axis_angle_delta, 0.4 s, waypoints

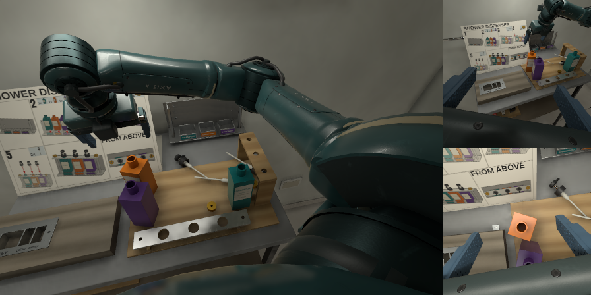R 507 -106 233, 38 -15 -91, -37 -93 -1, 105. L 262 330 405, 62 -72 -32, -79 -59 -18, 110. Base. Head -40 44. Camera 92 -53 538, 55 -46 -69, -64 -77 0

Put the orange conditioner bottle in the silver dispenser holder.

right position: -0.3 -0.1 -1.8; rotation: -0.15 0.10 0.98 0.5; gripper: 7.2
base: 0.0 0.0 0.0
